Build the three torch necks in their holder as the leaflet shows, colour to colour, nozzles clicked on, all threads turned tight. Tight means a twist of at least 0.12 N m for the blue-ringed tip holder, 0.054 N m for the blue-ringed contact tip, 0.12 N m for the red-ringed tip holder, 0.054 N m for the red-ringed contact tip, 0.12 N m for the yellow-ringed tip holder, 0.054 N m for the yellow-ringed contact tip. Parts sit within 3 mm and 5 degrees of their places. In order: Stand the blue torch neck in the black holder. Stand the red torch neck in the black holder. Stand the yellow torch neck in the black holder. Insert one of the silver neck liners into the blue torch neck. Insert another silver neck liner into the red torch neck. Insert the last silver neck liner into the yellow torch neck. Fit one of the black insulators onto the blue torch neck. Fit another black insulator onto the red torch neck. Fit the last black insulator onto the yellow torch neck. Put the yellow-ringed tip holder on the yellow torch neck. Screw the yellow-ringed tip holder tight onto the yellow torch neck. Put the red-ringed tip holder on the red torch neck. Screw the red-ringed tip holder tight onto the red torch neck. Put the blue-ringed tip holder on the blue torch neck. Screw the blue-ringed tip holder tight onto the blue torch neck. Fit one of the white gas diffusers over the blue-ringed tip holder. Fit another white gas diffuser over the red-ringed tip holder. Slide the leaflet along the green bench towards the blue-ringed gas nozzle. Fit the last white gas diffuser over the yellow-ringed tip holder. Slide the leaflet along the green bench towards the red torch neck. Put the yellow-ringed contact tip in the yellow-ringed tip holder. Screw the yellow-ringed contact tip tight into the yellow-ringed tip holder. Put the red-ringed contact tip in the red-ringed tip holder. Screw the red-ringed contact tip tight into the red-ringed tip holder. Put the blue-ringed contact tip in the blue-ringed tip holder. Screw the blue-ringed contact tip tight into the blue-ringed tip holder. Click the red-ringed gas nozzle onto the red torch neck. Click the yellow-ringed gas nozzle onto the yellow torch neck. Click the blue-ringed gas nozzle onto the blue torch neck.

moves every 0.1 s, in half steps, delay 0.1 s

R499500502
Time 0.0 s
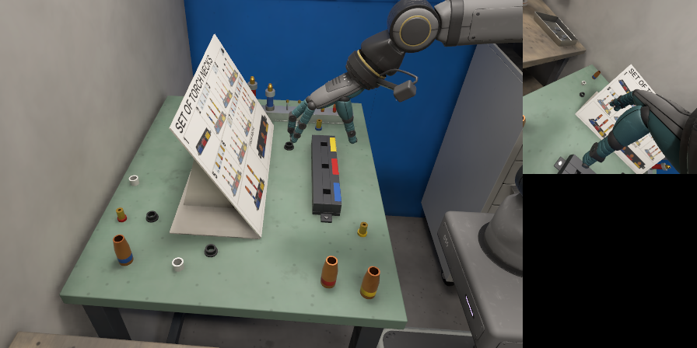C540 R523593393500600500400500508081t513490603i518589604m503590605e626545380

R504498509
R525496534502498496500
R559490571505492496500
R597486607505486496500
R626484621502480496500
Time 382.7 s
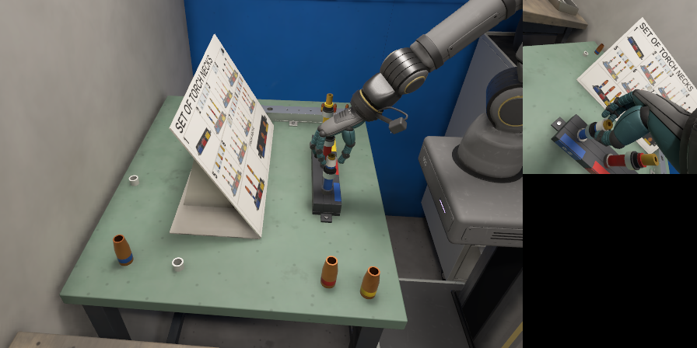C540 R533621414501600500400501509030t513518604i520561606m505560605e623530425

Ri500502500
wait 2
R499488502
R499464502
R499440502
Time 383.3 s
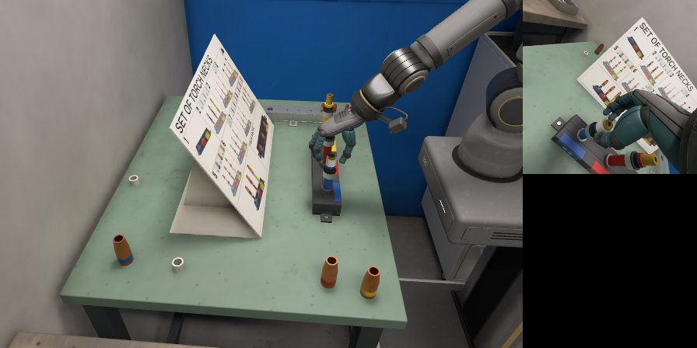C540 R533619415501600500400501509031t513518604i520561606m505561605e624530425

R500420500
R500424500
R499444502
R499468502500500500500
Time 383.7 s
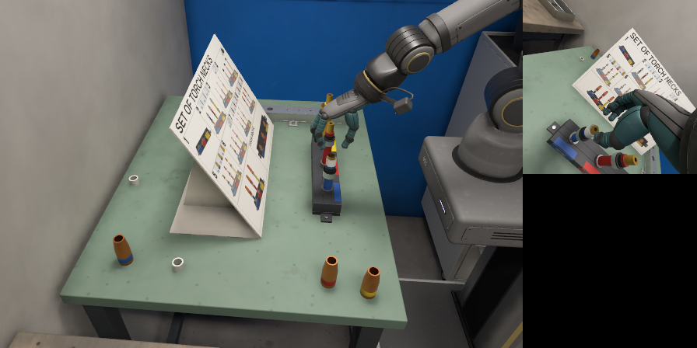C540 R533607414500600500400500509031t513518604i520561606m505561605e631530424

hold
hold
hold
hold
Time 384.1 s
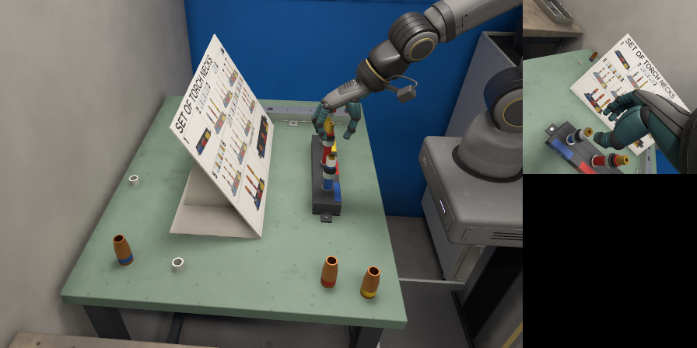C540 R533606414500600500400500509031t513518604i520561606m505561605e632531424

B504500499
B515500498
B528501496
B532501495
B523501496
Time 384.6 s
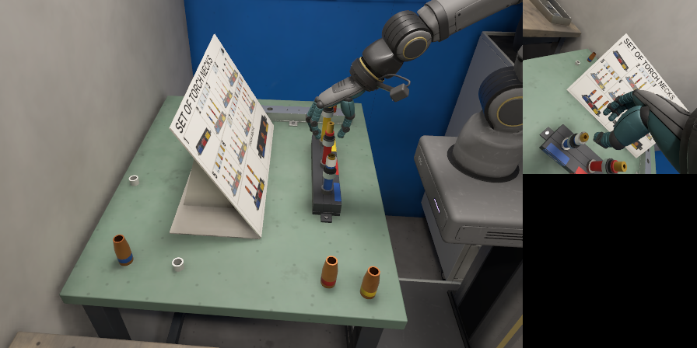C540 R523606416501600500400501510031t513518604i520561606m505561605e622531425

hold
hold
hold
hold
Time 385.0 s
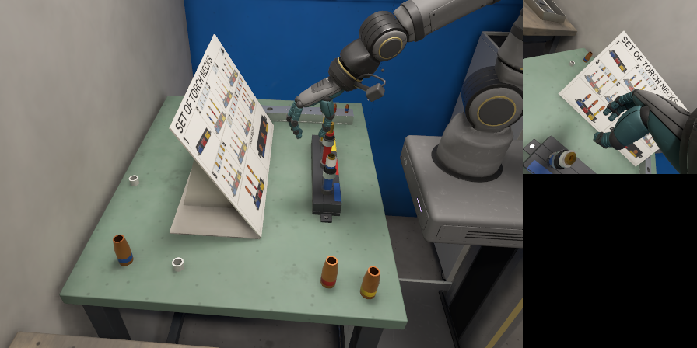C540 R522606416500600500400500510031t513518604i520561606m505561605e620531425

hold
R486492492500490500500
R473484483500478500500
R451482469500458500500
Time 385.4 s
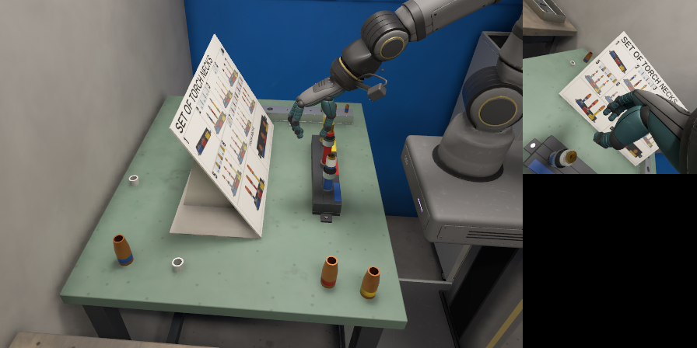C540 R521605416500600500400500508031t513518604i520561606m505561605e619530426

R433484456500442500500
R413490442500428500500
R397494430500422500500
R384502421499428502500
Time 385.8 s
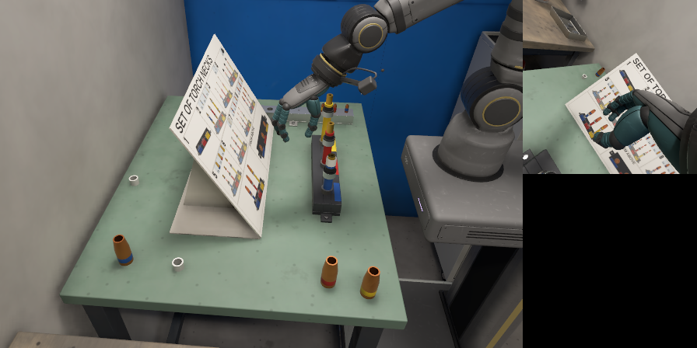C540 R510603408501600500403501475031t513518604i520561606m505561605e604530429

R375510416499440502500
R371520411497462501500
R369532410497484501500
R372546412499510502500
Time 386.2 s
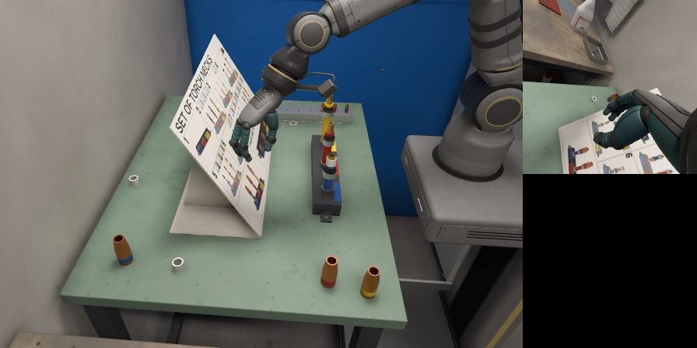C540 R487605392502600500416502445031t513518604i520561606m505561605e580539429

R378560415499532502500
R388574421499550502500
R400586428498558504500
R417594439500558504500
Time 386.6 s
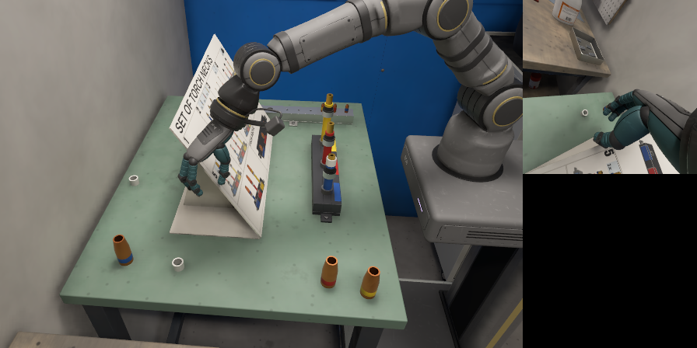C540 R470614381502600500408502461031t513518604i520561606m505561605e563555416

R434598450500550504500
R453598465500538504500
R469594478501526503500
R482582488501516503500
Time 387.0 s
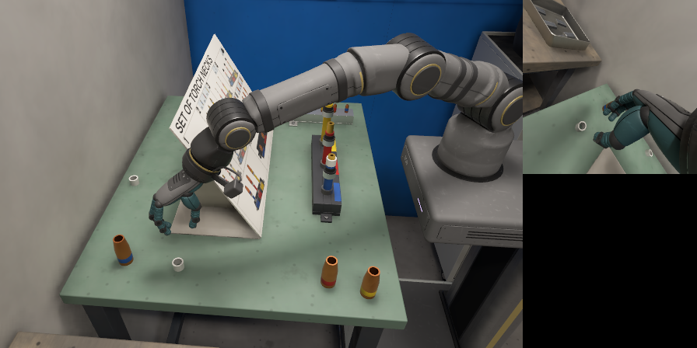C540 R458633372501600500401501488031t513518604i520561606m505561605e556574406

R489568494
R495550497
R497536501
R499520502
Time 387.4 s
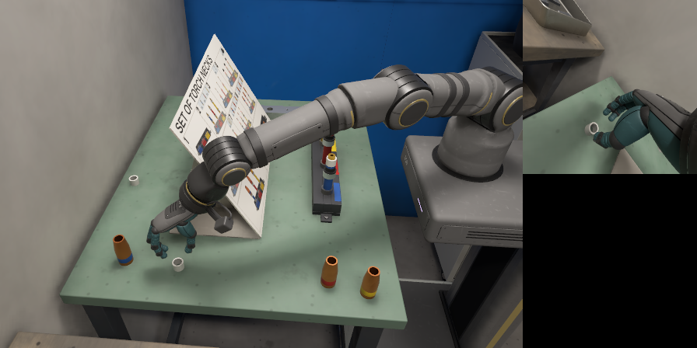C540 R457642371501600501400501491031t513518604i520561606m505561605e555581404

R501510503
hold
hold
R499498502
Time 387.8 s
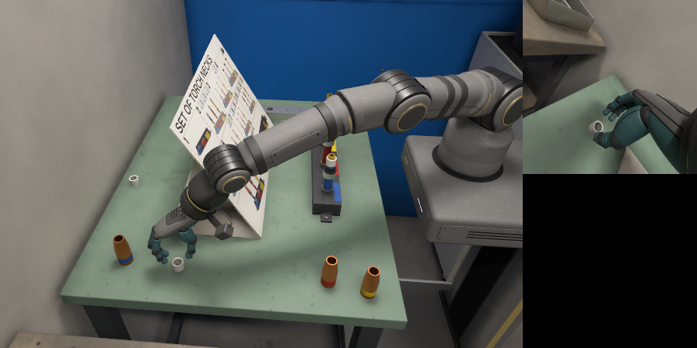C540 R457644371501600501400501492031t513518604i520561606m505561605e555582404

hold
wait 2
R501500503
hold
R501506503
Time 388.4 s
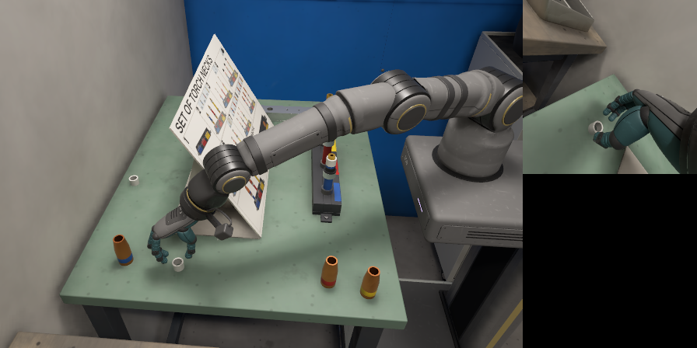C540 R457644371500600500400501492031t513518604i520561606m505561605e555582404

R501518503499500502500
R502528501
R502528501
R502520501
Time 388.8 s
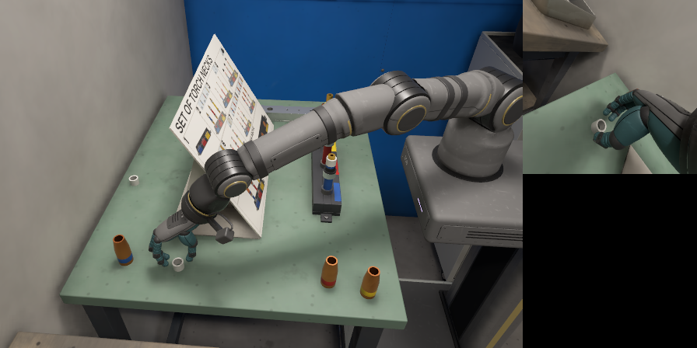C540 R457648371500600500400500492031t513518604i520561606m505561605e555583404

R501512503
hold
hold
hold
